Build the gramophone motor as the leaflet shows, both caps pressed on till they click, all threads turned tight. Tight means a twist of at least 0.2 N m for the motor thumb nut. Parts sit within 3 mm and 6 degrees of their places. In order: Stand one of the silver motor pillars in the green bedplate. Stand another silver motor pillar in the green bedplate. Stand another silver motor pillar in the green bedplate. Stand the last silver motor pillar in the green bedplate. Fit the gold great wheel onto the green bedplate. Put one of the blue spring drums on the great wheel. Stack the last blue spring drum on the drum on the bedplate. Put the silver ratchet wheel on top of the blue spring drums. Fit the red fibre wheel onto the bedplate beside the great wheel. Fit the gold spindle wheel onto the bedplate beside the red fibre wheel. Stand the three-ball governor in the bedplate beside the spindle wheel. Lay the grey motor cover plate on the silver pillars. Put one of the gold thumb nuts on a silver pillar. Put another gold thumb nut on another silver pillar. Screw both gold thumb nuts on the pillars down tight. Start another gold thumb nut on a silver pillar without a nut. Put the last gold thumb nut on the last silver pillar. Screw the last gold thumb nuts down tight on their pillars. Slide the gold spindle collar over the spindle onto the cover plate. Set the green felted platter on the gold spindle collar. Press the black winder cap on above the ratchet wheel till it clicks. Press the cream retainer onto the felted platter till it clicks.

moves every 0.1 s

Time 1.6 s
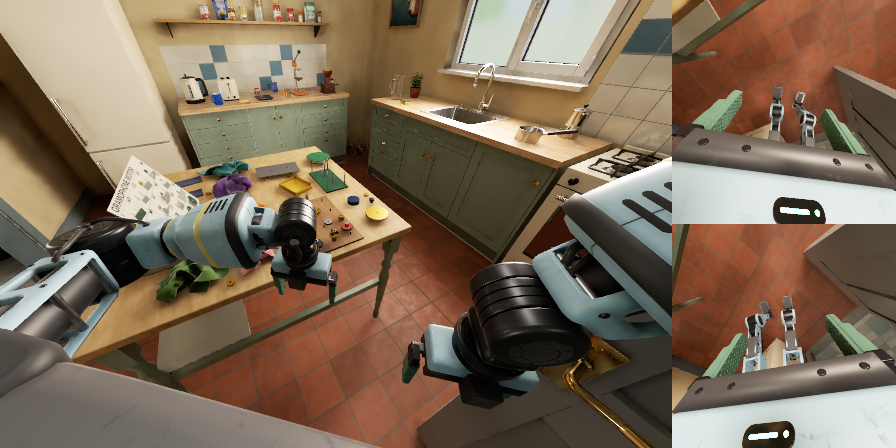C539 R542603279499600500598501478110e588487263 L485617326500600499598499478110e409567316 E512540

hold
B502501503
B506505513
B512510526
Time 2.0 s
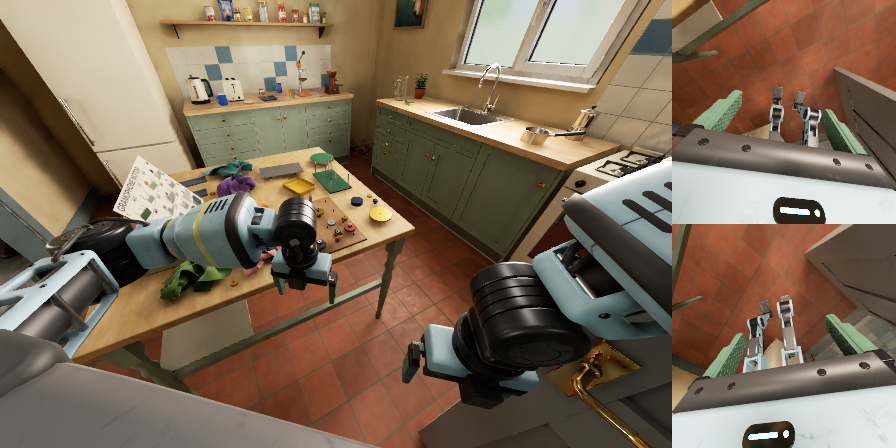C539 R542603279499600501598501478110e588487262 L485616326500600499598500478110e409567317 E512540

B518516538
B523520548
B527524558
B530527566
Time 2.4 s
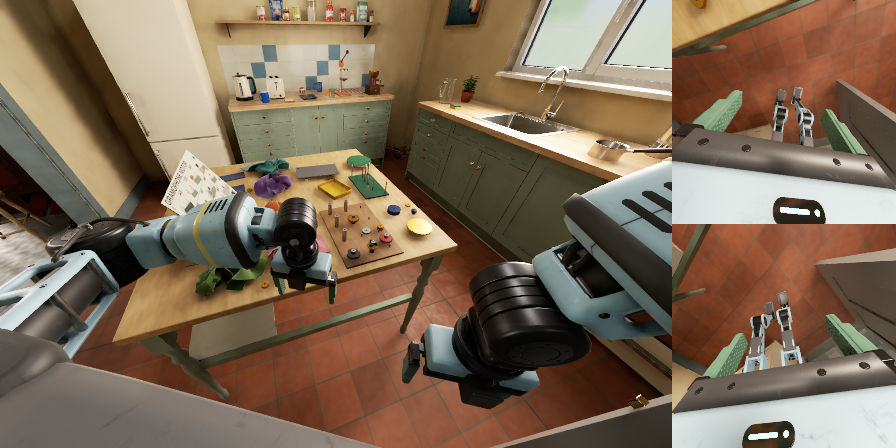C539 R542603279499600500598501478110e589487259 L485617326500600499598500478110e412567316 E512540

B532530571
B533531574
B534532575
B534531575
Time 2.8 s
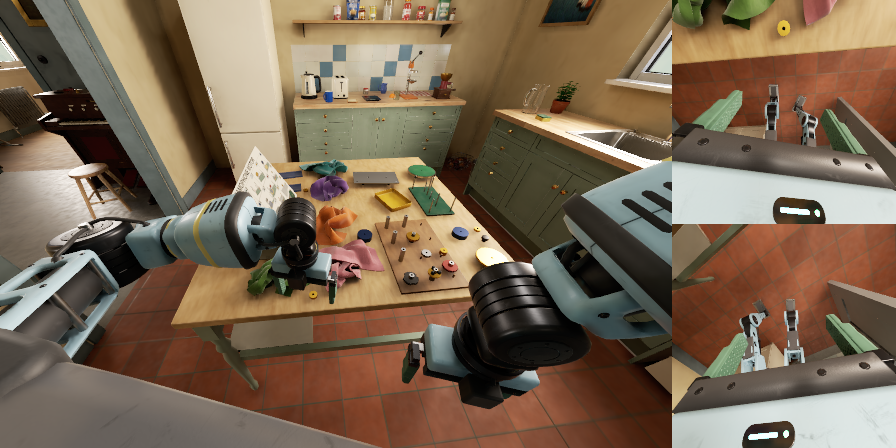C539 R542603279499600500598501478110e590487258 L485617326500600499598499478110e412567316 E512540

B532530572
B530527566
B527524558
B522520549
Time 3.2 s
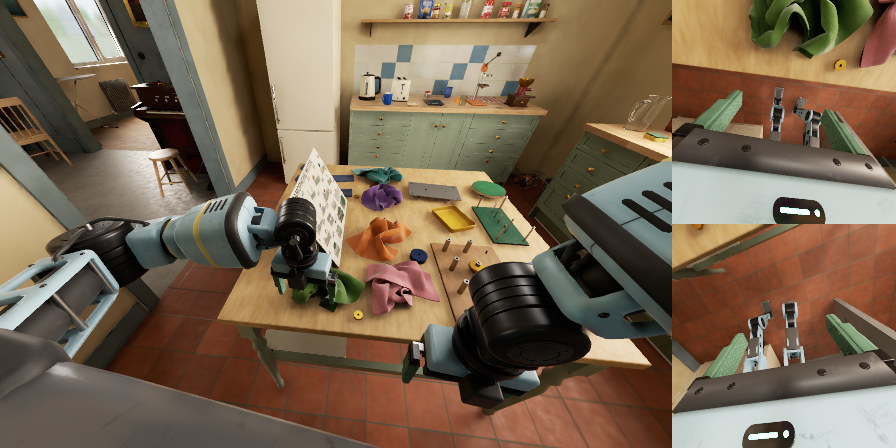C539 R543603279499600500598501478110e589487260 L485617326501600499598499478110e411567315 E512540

B517516538
B512511527
B507505515
hold
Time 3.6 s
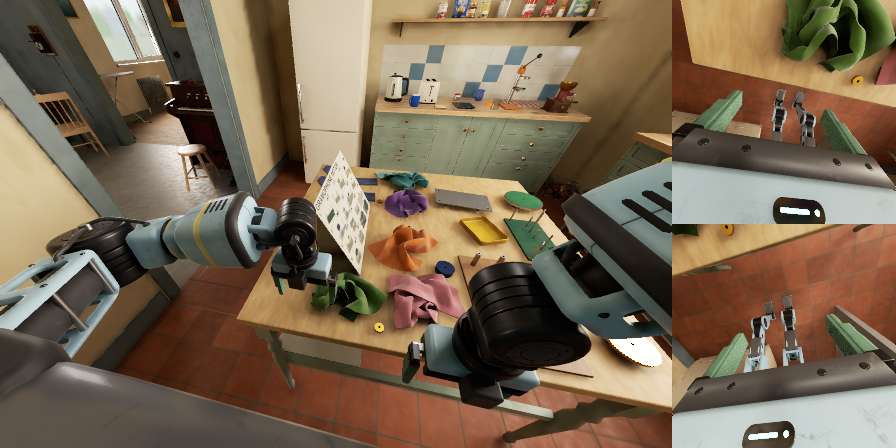C539 R543603279499600500598501478110e588487263 L485617326501600499598499478110e409567315 E512540

hold
hold
hold
hold
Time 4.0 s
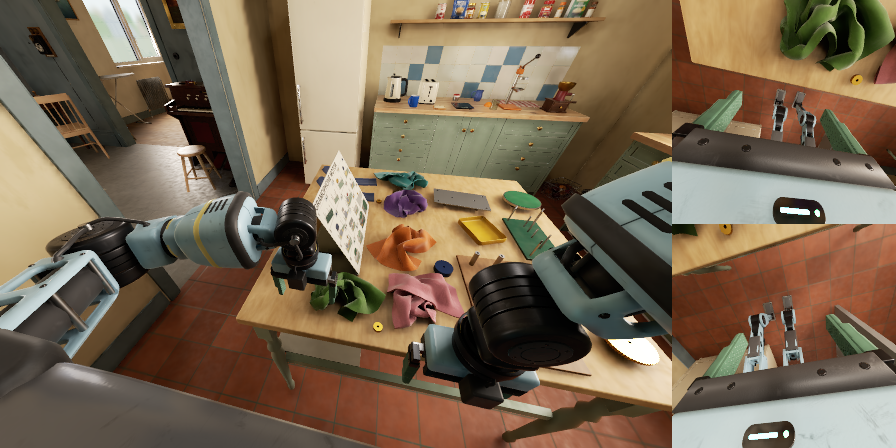C539 R543603279499600500598501478110e588487263 L485617326500600499598499478110e409567316 E512540

hold
hold
hold
R500504500e509509505 L500504499
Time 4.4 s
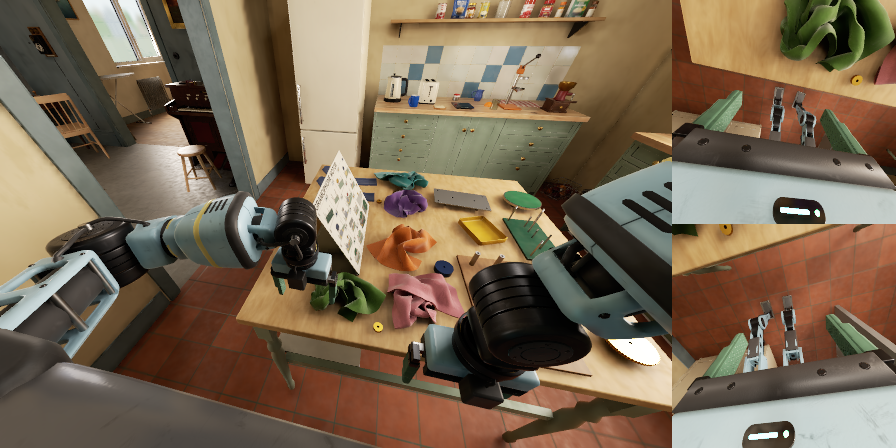C539 R543603279499600501598501478110e588487263 L485617326500600499598499478110e409567316 E512540

R499512499498500500500e525529514 L500514499499500500500e500518503
R500522499e535549522 L500524499498500501500e500532506
R500526500e537559523 L500527500e500536508
R498524500500499500500e543574523 L500523501e500533507
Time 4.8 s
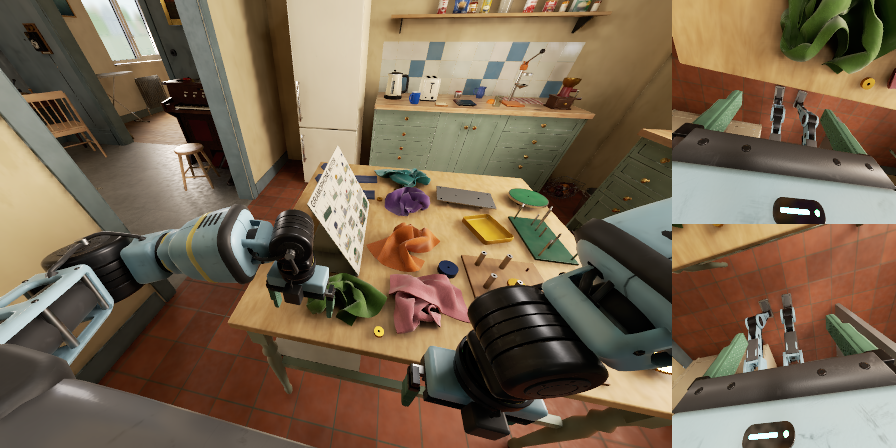C539 R541604271499600498598501479110e599497264 L483619318500600497598500478110e407569310 E512540

R499524500e543586521 L500519500e500530506
R500525500498501501500e528568515 L501514501501500499500e500526506
R500520500497501501500e511538508 L501507502502500499500e501522507
L499501501
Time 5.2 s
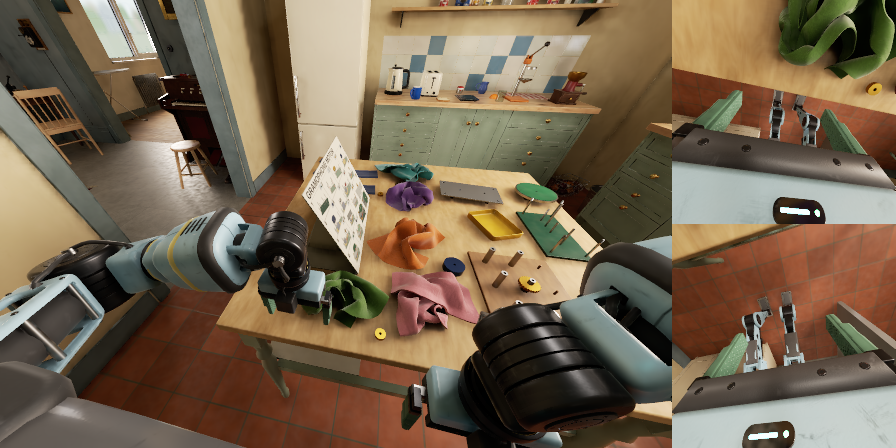C539 R539603265498600495598501478110e610514265 L482613313501600499598499478110e406571307 E512540

L499498501
hold
hold
hold
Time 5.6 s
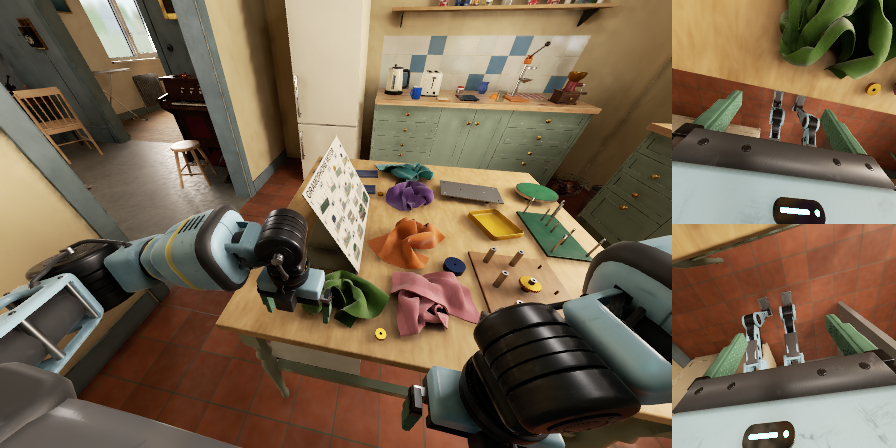C539 R539603265498600495598501478110e610515265 L482613313501600499598499478110e406571308 E512540

R500501500 L487493504500501500492e487486499
L473485510500501500481e475476495
L463479514500501500500
L459478515500502500487
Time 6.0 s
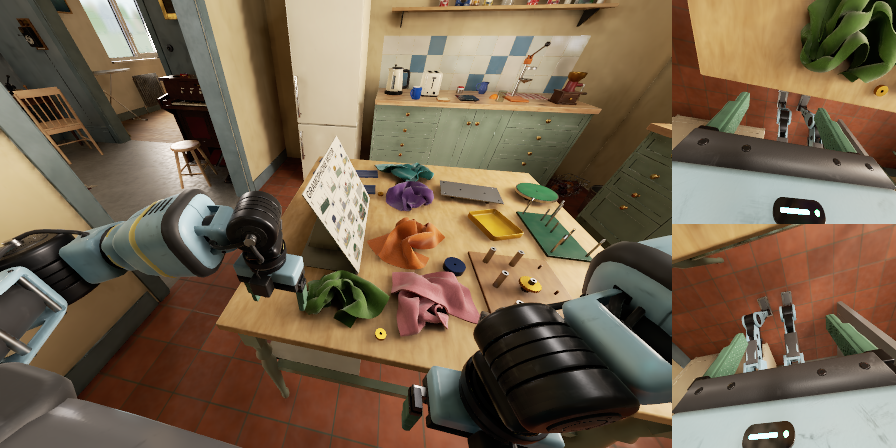C539 R539603265498600495598501478110e610515265 L470606318501600499597499476084e397564305 E512540

L458477516500502501500
L458476516500502501489
L457476517500502500500
L457476517500502500489
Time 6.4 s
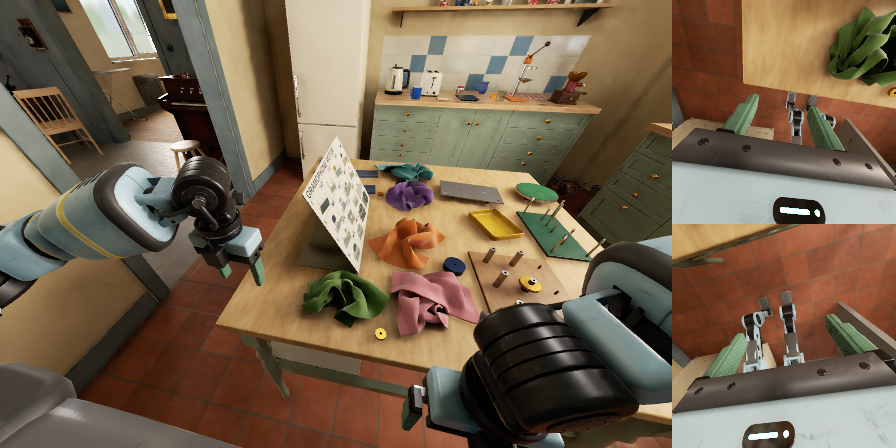C539 R539603265498600495598501478110e610515265 L451596326501600500596499473062e383557298 E512540

L457476516500502501500
L458476515500502501492
L463479514500502501500
L469483512500502500500
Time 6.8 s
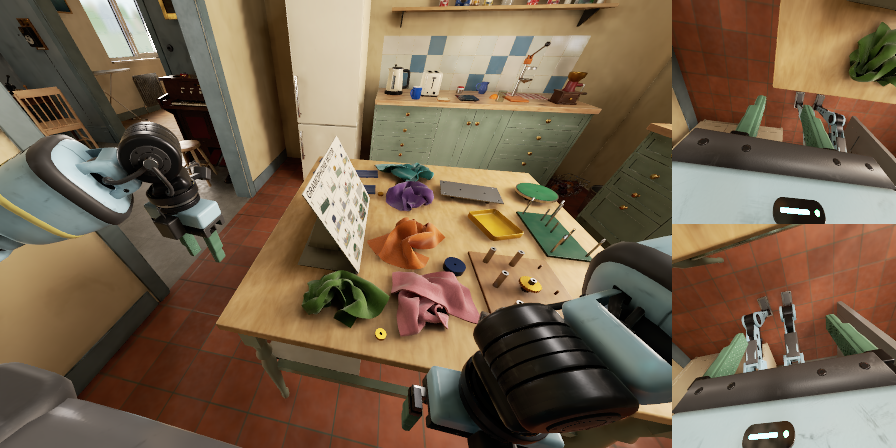C539 R539603265498600495598501478110e610515265 L435586332500600500595500470050e375552290 E512540

L482490507
hold
hold
hold
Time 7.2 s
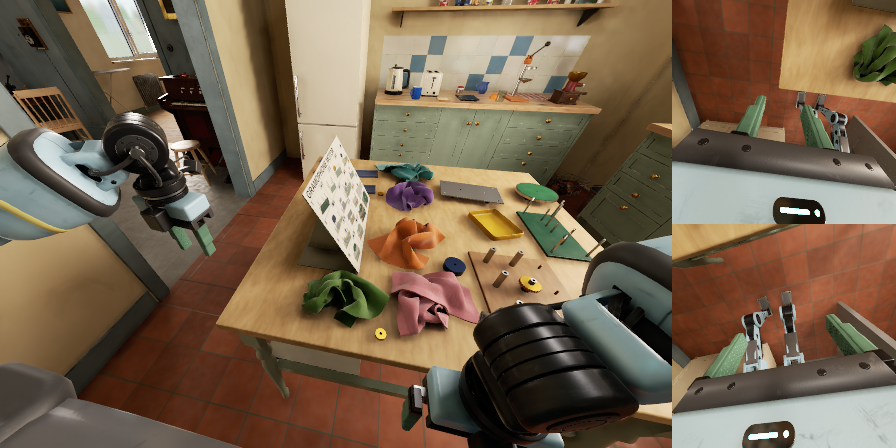C539 R539603265498600495598501478110e610515265 L431584334500600500595500470050e373551288 E512540

hold
hold
R500499503501500500500
R501497510502499501500e507505497
R503493520503499502500e513513494
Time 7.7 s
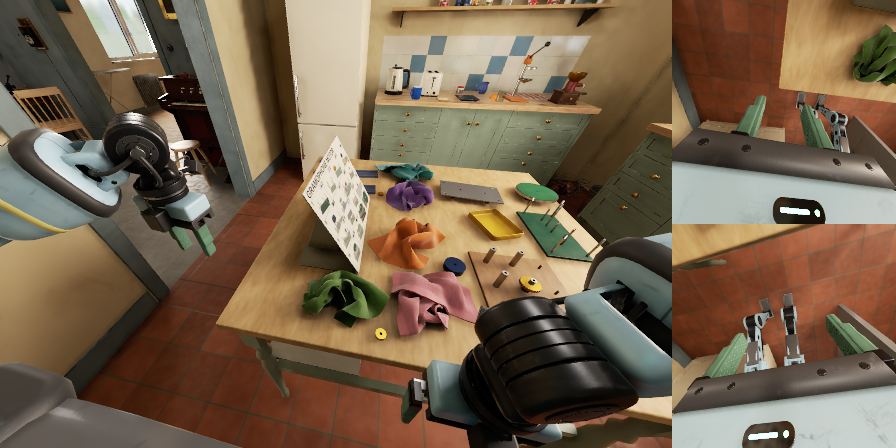C539 R540602268497600497598502479110e611516265 L432584334500600500595500470050e373551288 E512540

R507490530504500502500e520518491
R514486537505500503500e524521485
R524484542506501502500e528525480 Le500497500
R536482544505503501500e529527477
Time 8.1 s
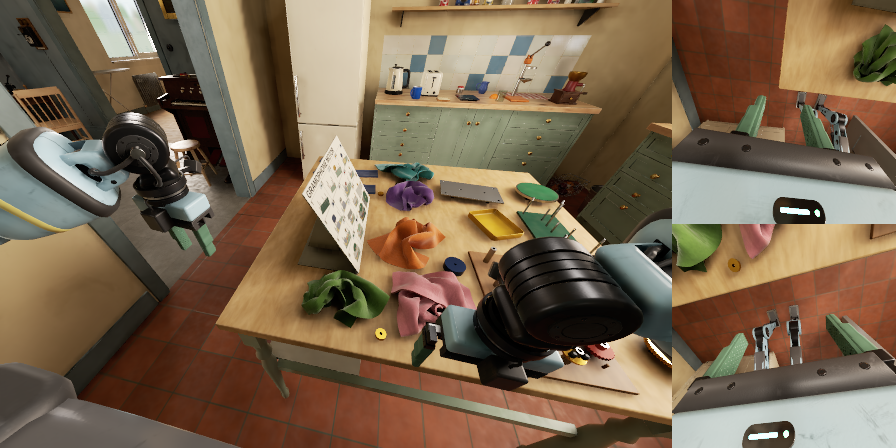C539 R548595285494600504597507478110e621525258 L432584334500600500595500470050e373550288 E512540

R548481541504504500500e529527472 Le500499500
R560483534502505498500e527527468
R569485526501506497500e525526465
R573489515499506497500e522522463
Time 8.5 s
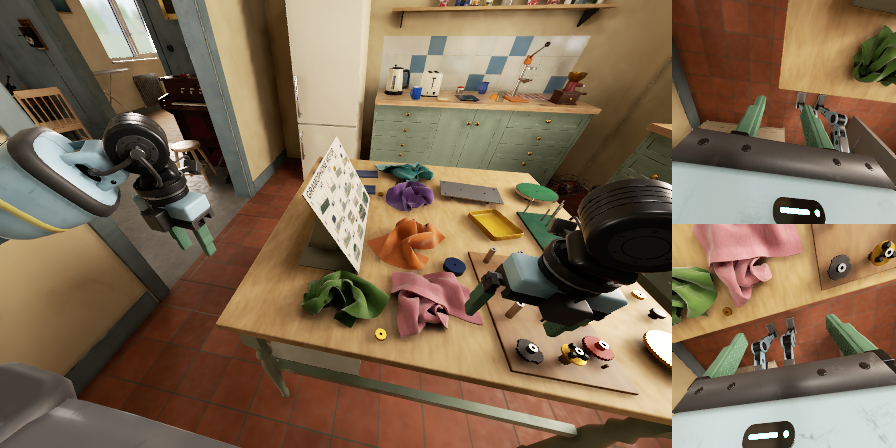C539 R576588298496600507595506471110e633536244 L432584333500600500595500470050e373550288 E512540

R572491504497506497500e518518464
R565490496496506497500e514511467
R555494491496505498500e510509472
R541496491497504499500e506506480
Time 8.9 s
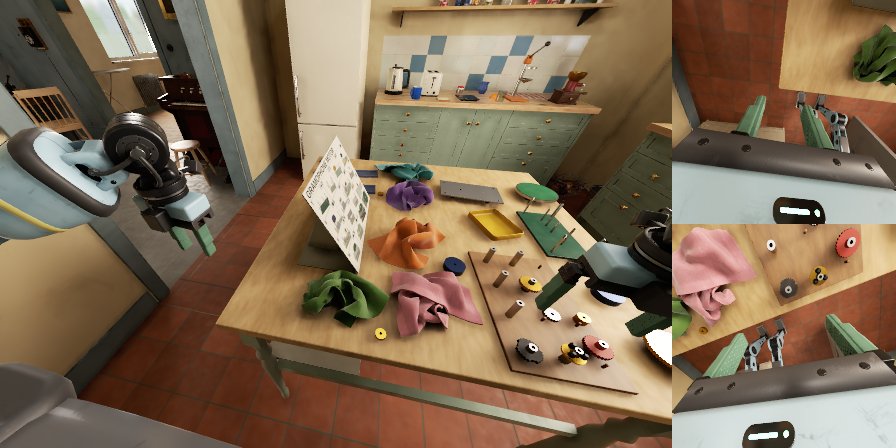C539 R602585296499600502593502463110e639543230 L432584334500600500595500470050e373550288 E512540

R525497494498503499500e504504487
R510499497
R502500499499500499500
hold
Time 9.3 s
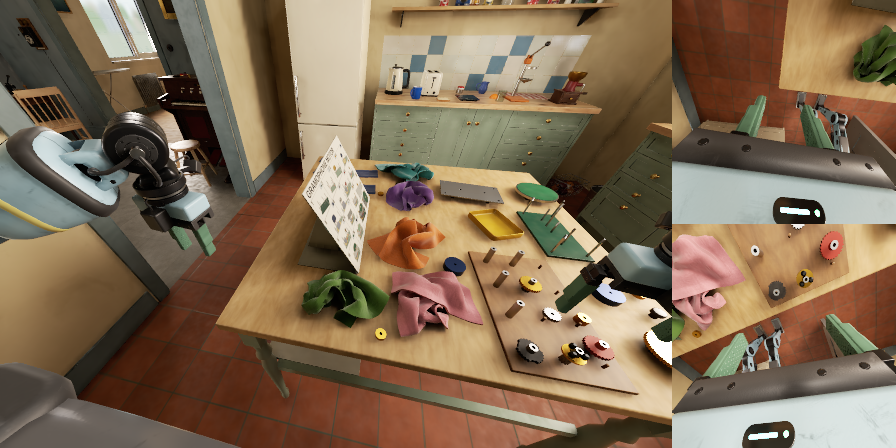C539 R607584294500600500592500461110e640544226 L432584333500600500595500470050e373550288 E512540

hold
E496504
E481520
E462540
E451551
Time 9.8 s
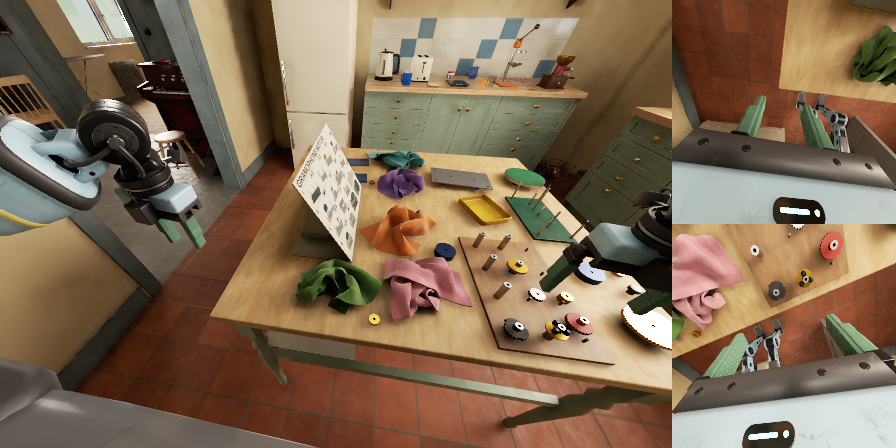C543 R603583302500600500595500468110e640542236 L425583329500600500597500476050e369549281 E508544

E461541
hold
hold
hold
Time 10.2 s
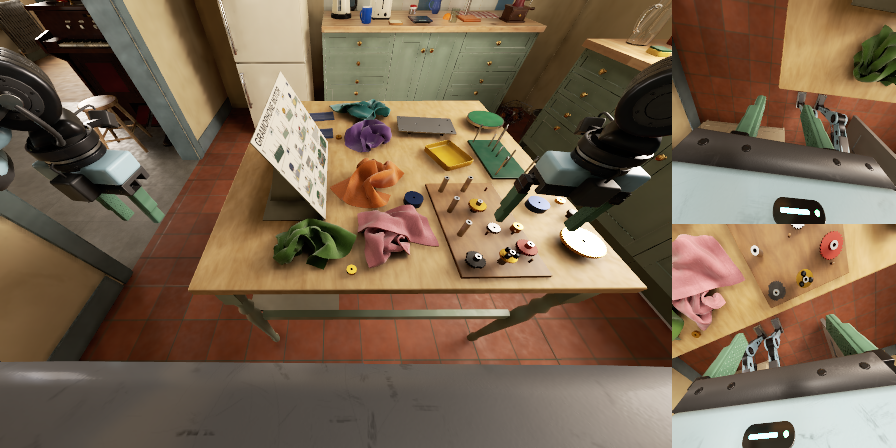C551 R592580317500600500598500481110e638540257 L413580320500600500599500489050e364546264 E500552

hold
hold
hold
R500488500
R500475500
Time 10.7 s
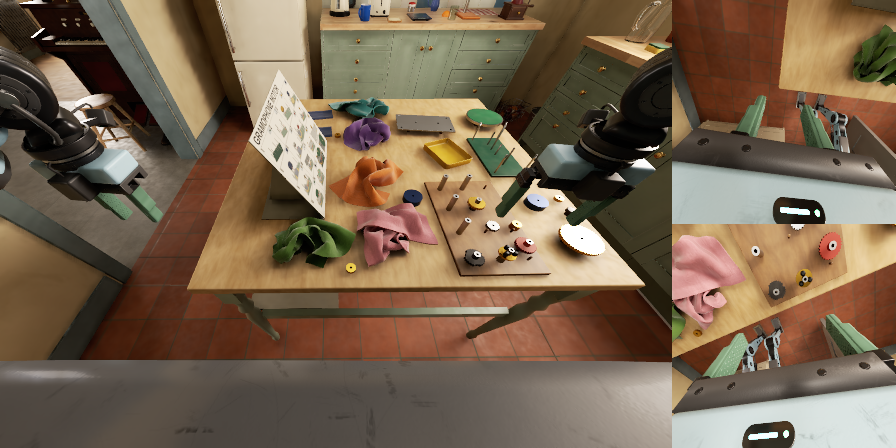C551 R592577317500600500598500481110e638539258 L412580320500600500599500489050e364546264 E500552

R500464500
R500458501
R500461500
R500471500e496486505
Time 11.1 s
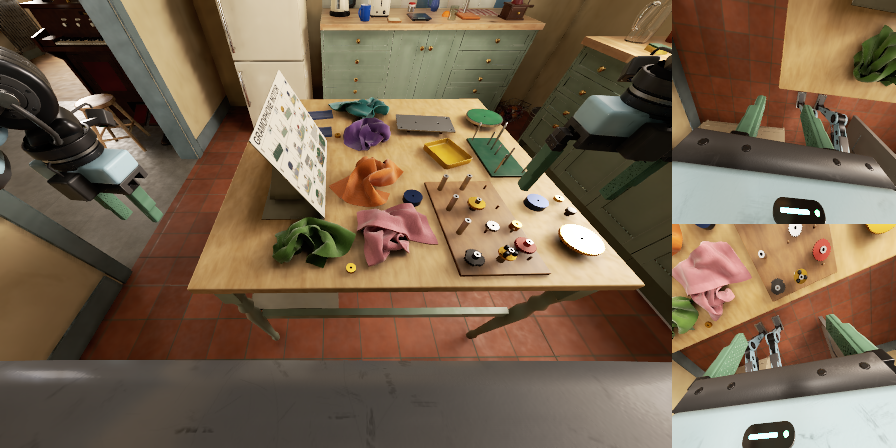C551 R592560317500600500598500481110e637535261 L412580320500600500599500489050e364546264 E500552

R500484500e499489500
hold
hold
hold
hold
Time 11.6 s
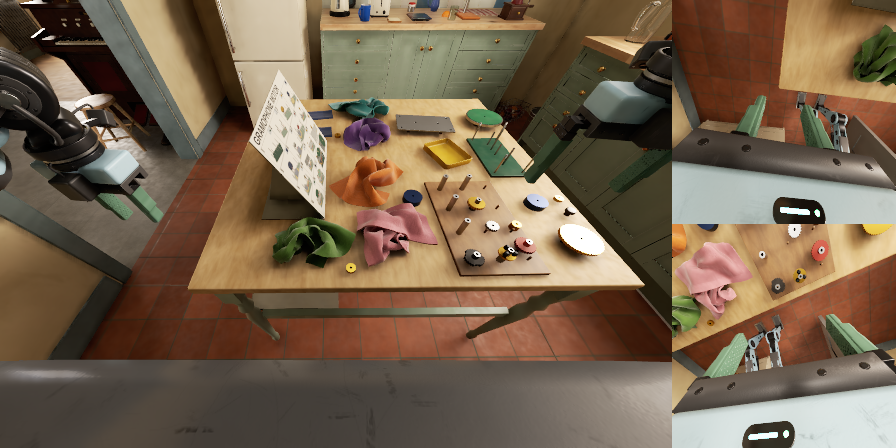C551 R592558317500600500598500481110e636532261 L412581320500600500599500489050e364546264 E500552

B500502499
B500504499
B501506499
B501508498
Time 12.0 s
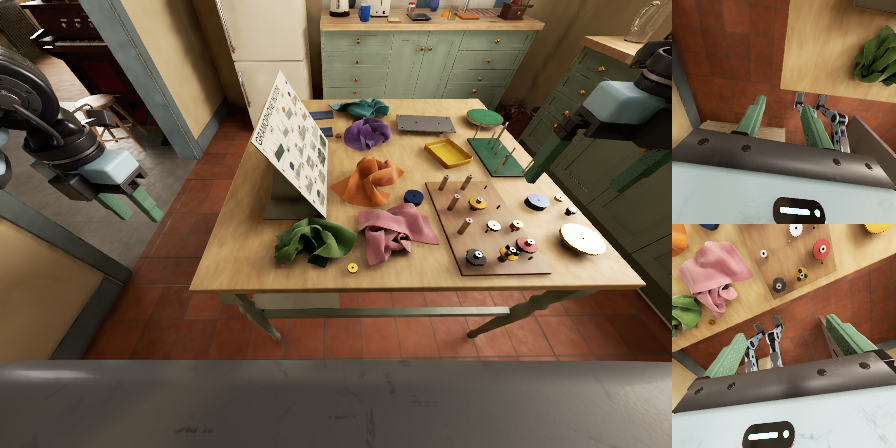C551 R592558317500600500598500481110e636532261 L412581320500600500599500489050e364546264 E500552

B501510497
B501512497
B501513497
B502515496
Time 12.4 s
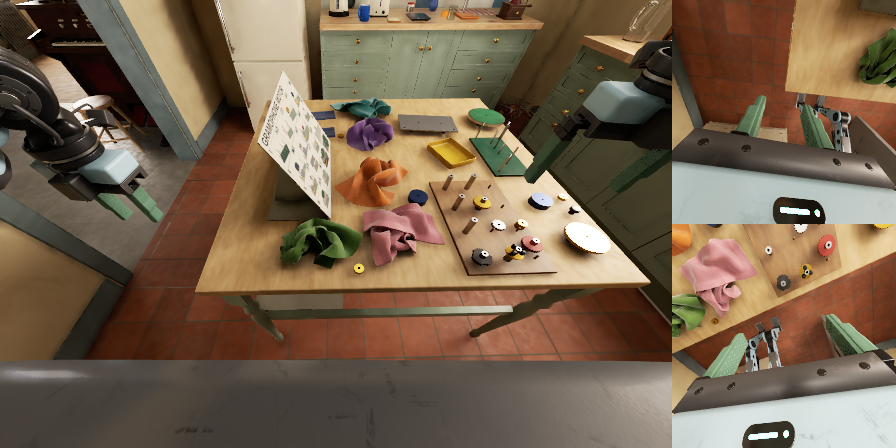C551 R592558317500600500598500481110e637532261 L412581320500600500599500489050e365546264 E500552

B502517496
B502519495
B502521495
B502523494
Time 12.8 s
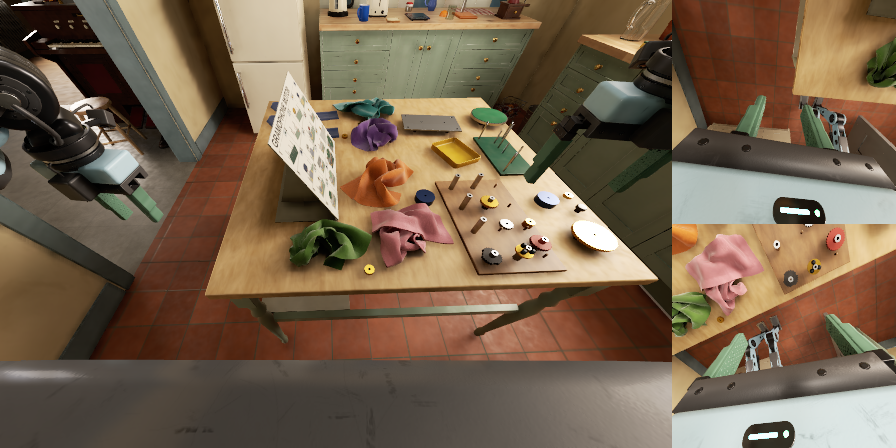C551 R592558317500600500598500481110e637532261 L412581320500600500599500489050e365546264 E500552

B502525494
B503526494
B503527493
B503528493
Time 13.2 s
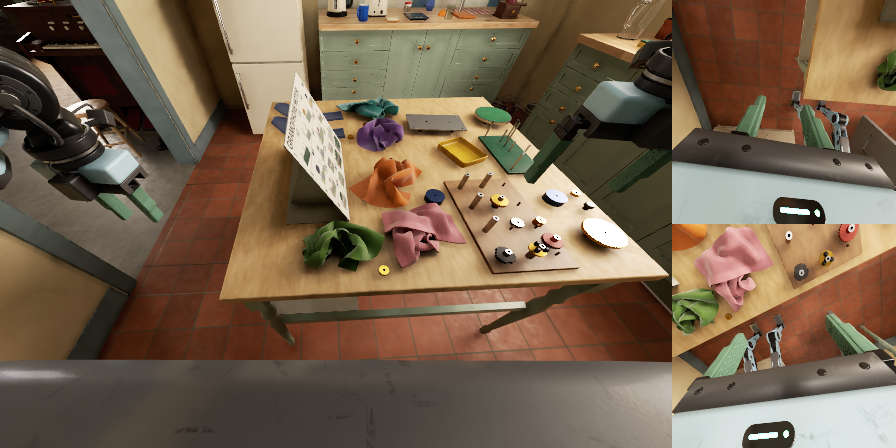C551 R592558317500600500598500481110e637532261 L412581320500600500599500489050e365546263 E500552

B503530493
B504532492
B504533491
B504534491
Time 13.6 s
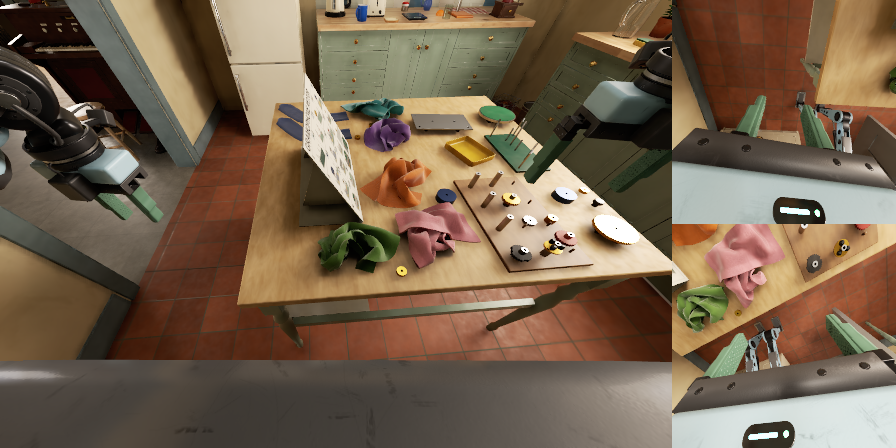C551 R592558317500600500598500481110e638532261 L412581320500600500599500489050e366546263 E500552

B503535492
B503535492
B504536491
B504538490
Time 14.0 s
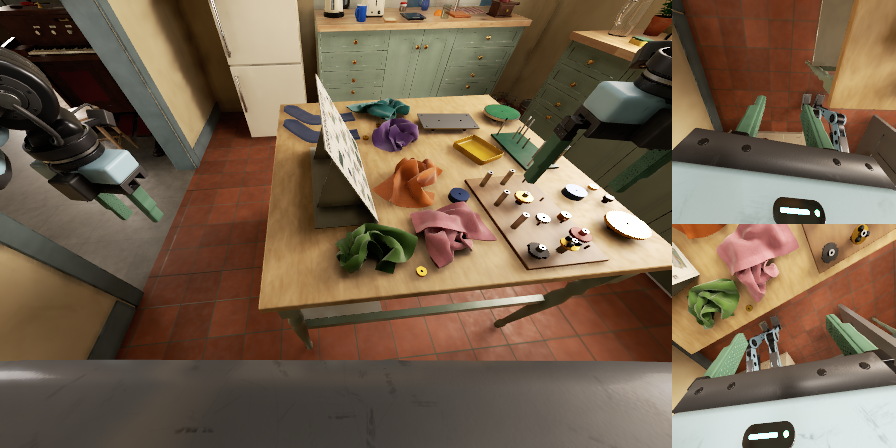C551 R592558317500600500598500481110e638532261 L412580320500600500599500489050e366546263 E500552

B504539490
B504539490
B505539490
B505539490
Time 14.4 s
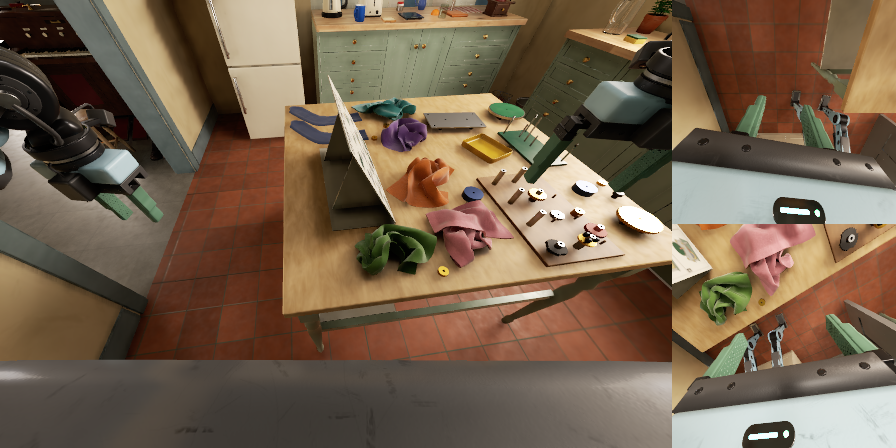C551 R592558317500600500598500481110e638532261 L412581320500600500599500489050e366546263 E500552

B504540490
B504541490
B504541490
B504540490
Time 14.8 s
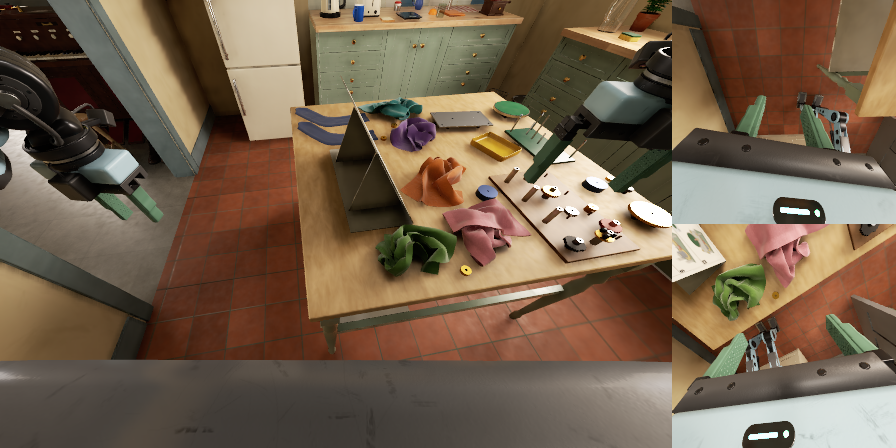C551 R592558317500600500598500481110e638532261 L412581320500600500599500489050e366546263 E500552

B505540490
B505540490
B504540490
B504540490
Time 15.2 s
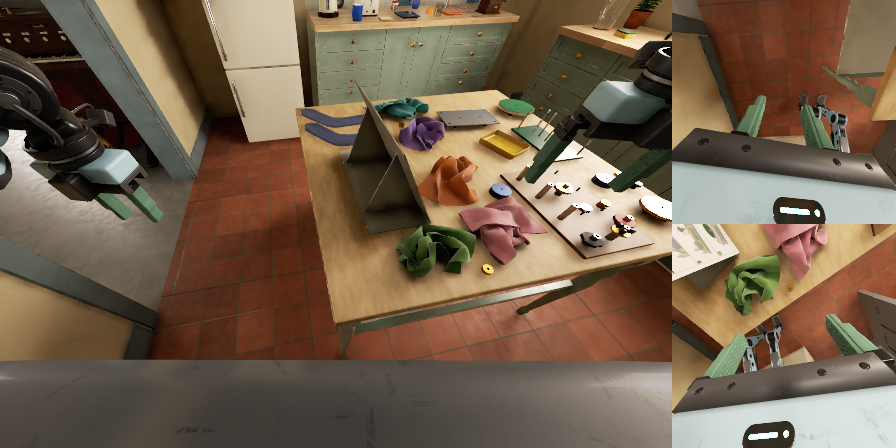C551 R592558317500600500598500481110e638532261 L412581320500600500599500489050e366546263 E500552

B504539491
B504538491
B504538490
B504537490
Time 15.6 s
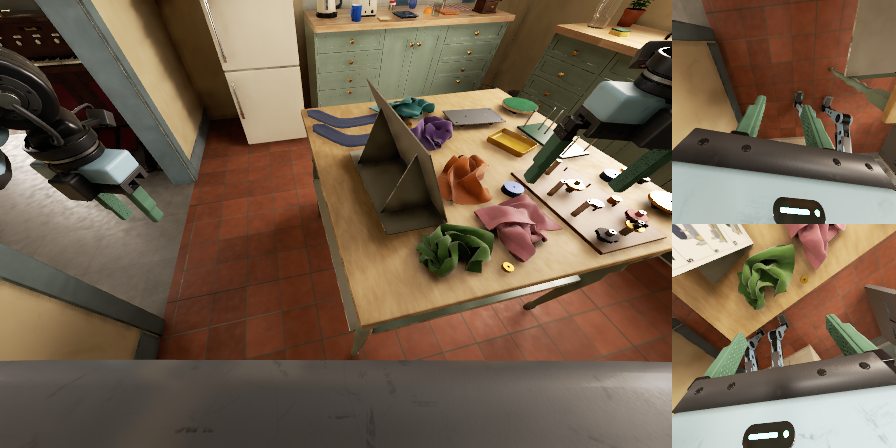C551 R592558317500600500598500481110e638532261 L412581320500600500599500489050e366546263 E500552

B504536491
B504535492
B504535492
B504534492
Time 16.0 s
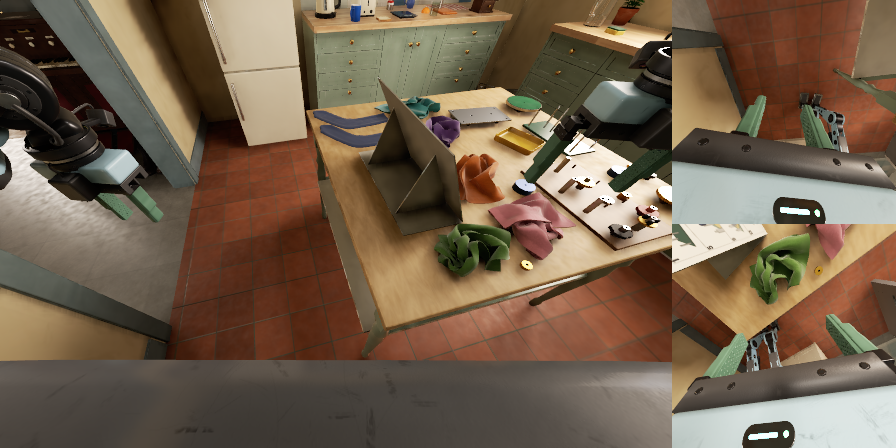C551 R592558317500600500598500481110e638532261 L412581320500600500599500489050e366546263 E500552

B503532492
B503530492
B503529492
B503528493
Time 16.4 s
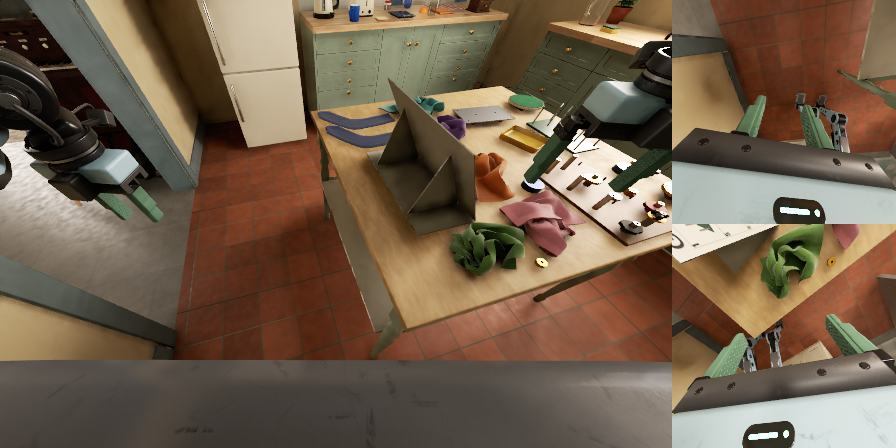C551 R592558317500600500598500481110e637532261 L412581320500600500599500489050e365546264 E500552

B503527493
B503525494
B503523494
B502522495
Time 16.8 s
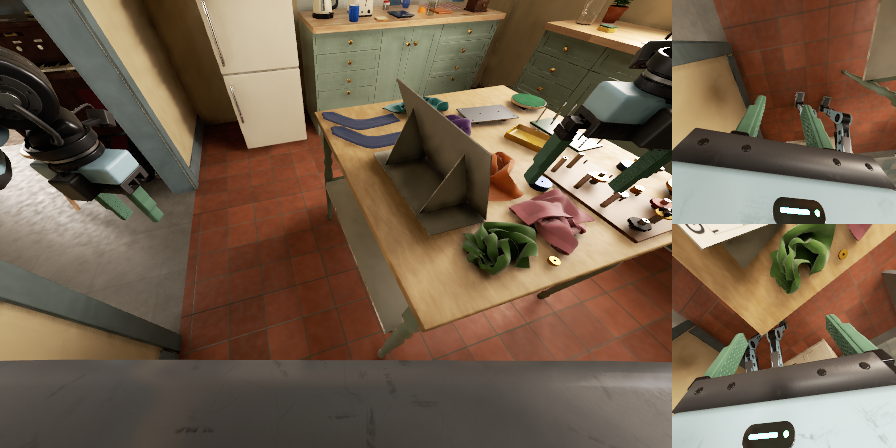C551 R592558317500600500598500481110e637532261 L412581320500600500599500489050e365546264 E500552

B502520495
B502518495
B502516496
B501515497
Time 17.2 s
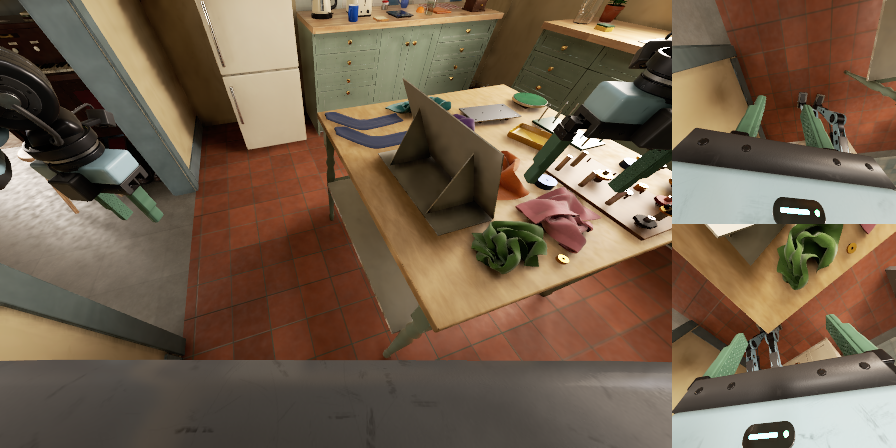C551 R592558317500600500598500481110e637532261 L412581320500600500599500489050e365546264 E500552

B501513497
B501511497
B501508498
B501506498
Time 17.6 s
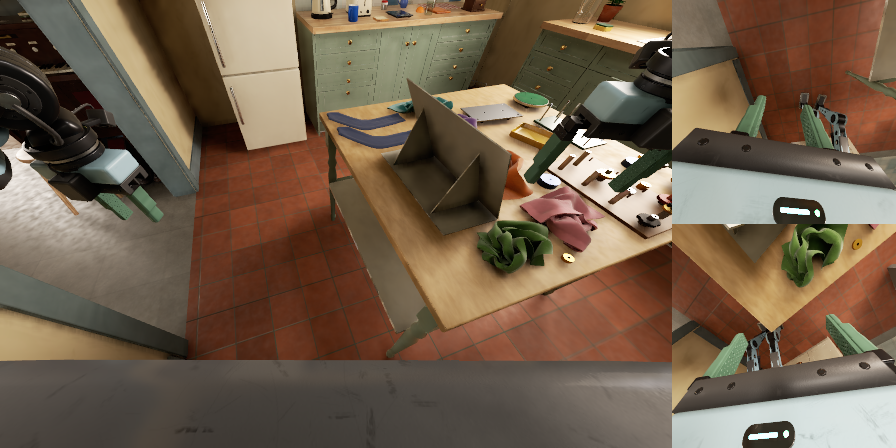C551 R592558317500600500598500481110e637532261 L412581320500600500599500489050e364546264 E500552

B500505499
hold
hold
hold
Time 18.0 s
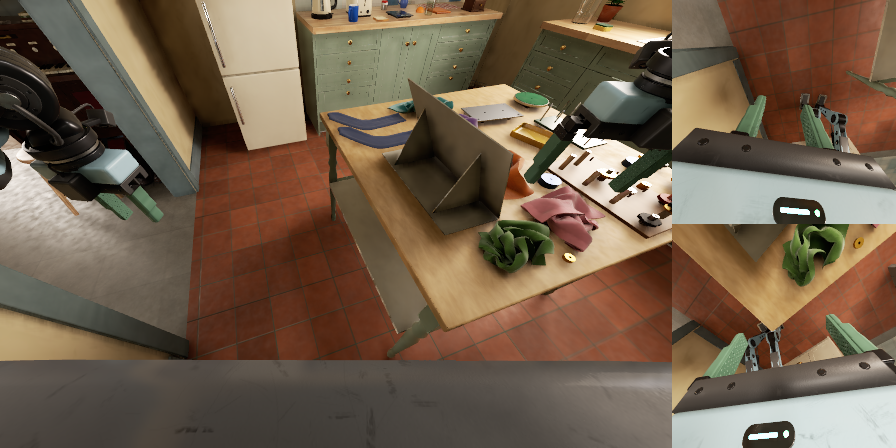C551 R592558317500600500598500481110e636532261 L412581320500600500599500489050e364546264 E500552

hold
hold
hold
hold
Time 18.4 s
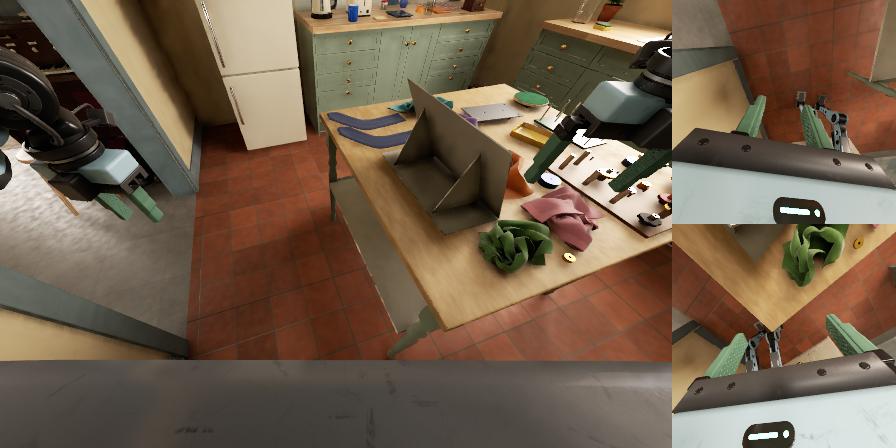C551 R592558317500600500598500481110e636532261 L412581320500600500599500489050e364546264 E500552

B502501500
B506502500
B510503500
B513504500
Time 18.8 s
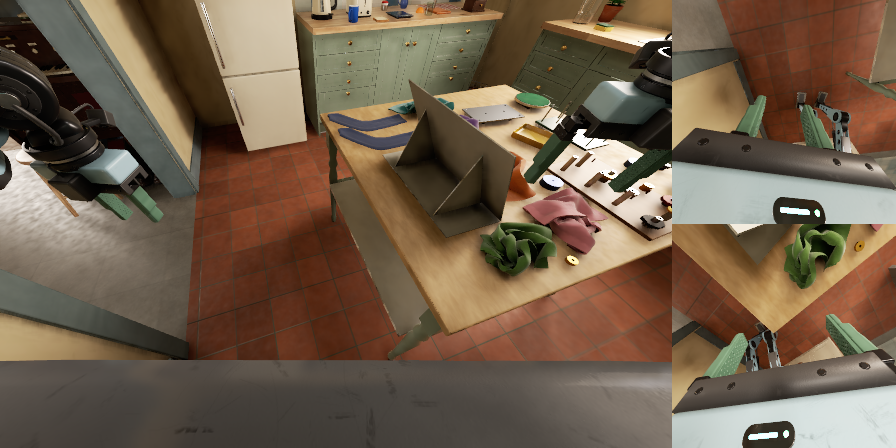C551 R592558317500600500598500481110e636532260 L412581320500600500599500489050e364546263 E500552

B517506500
B520507499
B524508499
B527509500
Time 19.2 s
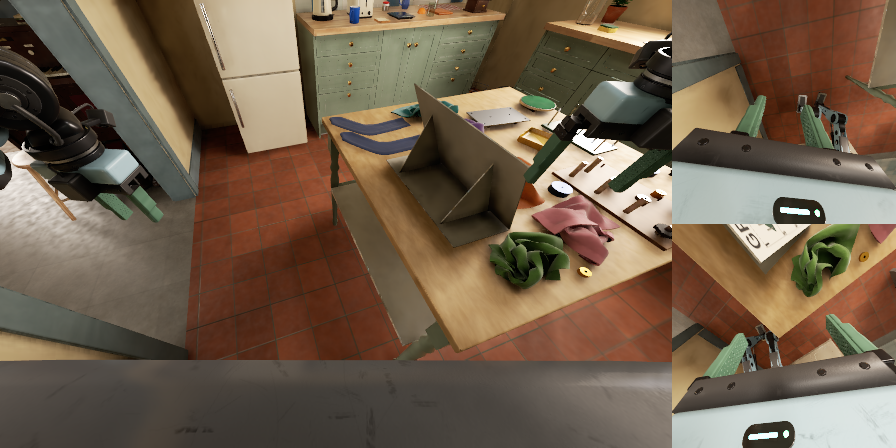C551 R592558317500600500598500481110e637532260 L412580320500600500599500489050e364546263 E500552

B531510500
B534511499
B537513499
B540514499
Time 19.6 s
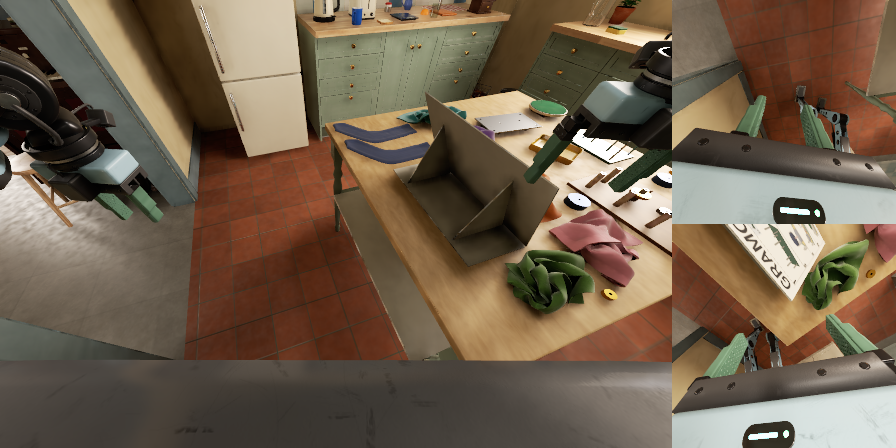C551 R592558317500600500598500481110e637532259 L412580320500600500599500490050e364546262 E500552

B542514499
B545515499
B548516500
B552518500
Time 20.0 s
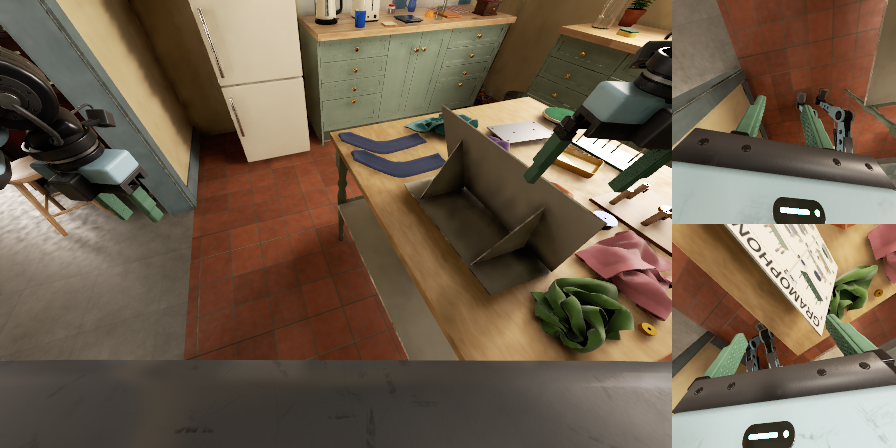C551 R592558317500600500598500481110e637532258 L412580320500600500599500490050e365546262 E500552

B554518499
B556519498
B558520499
B560520499
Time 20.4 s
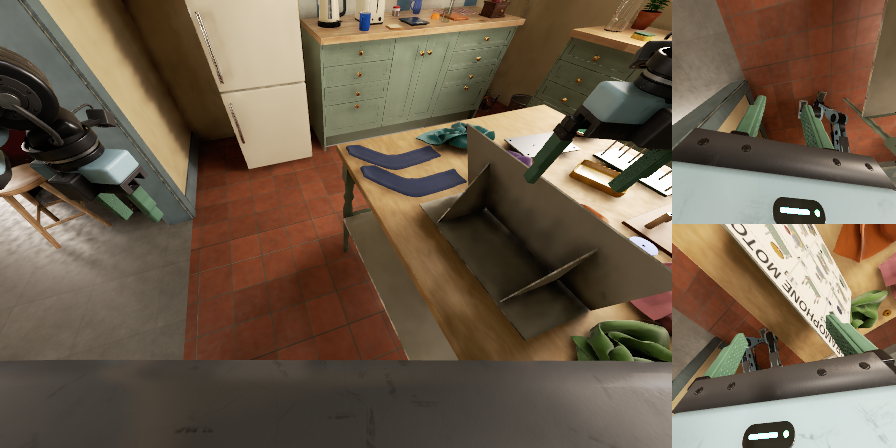C551 R592558317500600500598500481110e637532258 L412580320500600500599500489050e365546261 E500552

B562521499
B564522499
B566522499
B567522499
